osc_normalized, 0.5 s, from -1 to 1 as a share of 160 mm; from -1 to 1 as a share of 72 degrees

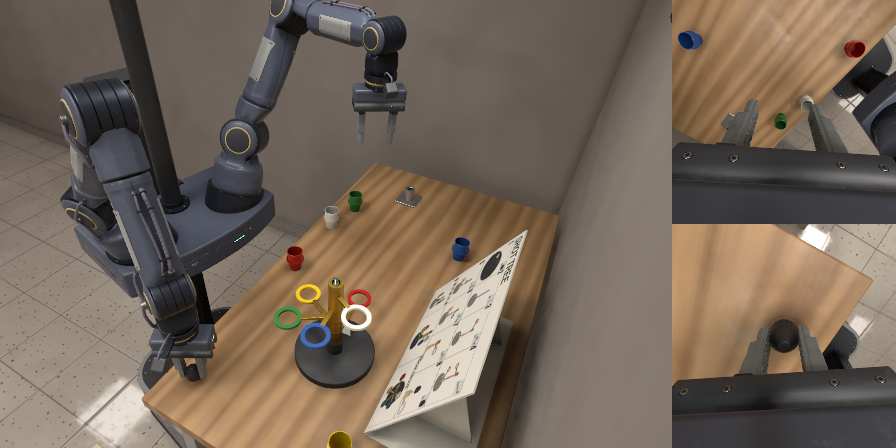R 406 -245 29, 0 0 -100, -74 -67 0, 29. L 422 301 358, 0 0 -100, -70 -71 0, 54. Base. Camera 956 -454 816, -51 60 -61, 75 66 2

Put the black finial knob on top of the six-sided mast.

[0.002, 0.001, 0.165, 0.000, 0.000, 0.000, 0.61, 0.000, 0.000, 0.000, 0.000, 0.000, 0.000, 0.02, 0.000, 0.000, 0.000]
